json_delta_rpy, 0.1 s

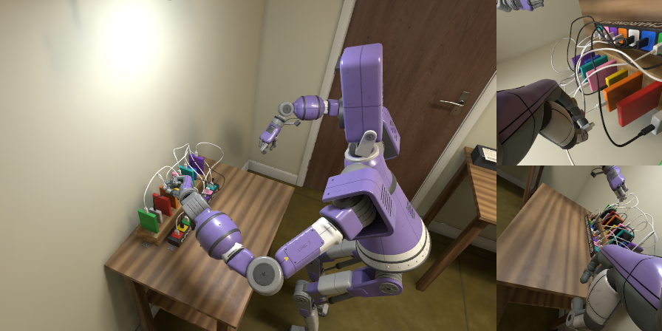R 464 -270 120, 1 3 -100, 35 94 3, 16, tips 17 25 107, 17 68 108, 7 44 74, -10 40 66. L 686 224 229, 96 1 -28, 2 99 11, 2, tips 14 -37 124, 23 -54 125, 6 -53 125, -10 -43 56. Base. Camera 178 860 1049, 24 -71 -66, -92 -38 8

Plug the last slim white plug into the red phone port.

{"left": {"position": {"x": 8.5, "y": -1.6, "z": -5.9}, "grip": 0.00}}
